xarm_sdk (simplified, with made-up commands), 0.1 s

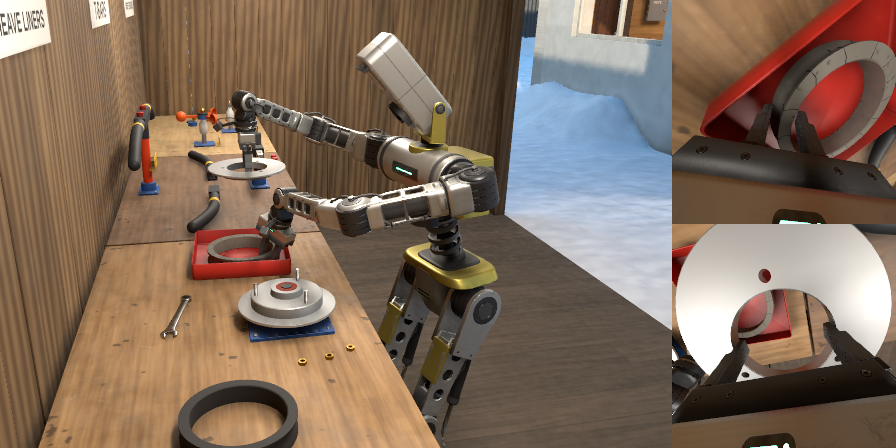R 376 -480 249, 0 0 -100, -27 -96 0, 104. L 400 -268 37, 16 -34 -93, 40 -84 38, 34. Base. Camera 1026 1362 753, -44 -84 -33, -89 46 0
right.set_servo_cartesian([375.9, -479.7, 249.4, 179.9, 0.2, -15.9])
right.set_gripper_position(807)
left.set_servo_cartesian([400.1, -268.0, 37.1, 157.9, 0.0, 25.4])
left.set_gripper_position(263)
base.move(0.0, 0.0, 0.0)

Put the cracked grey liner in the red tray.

right.set_servo_cartesian([375.4, -479.1, 252.9, 179.9, 0.1, -15.9])
right.set_gripper_position(850)
left.set_servo_cartesian([399.9, -267.7, 37.1, 157.4, 0.1, 25.4])
left.set_gripper_position(315)
base.move(-0.1, 0.0, 0.0)
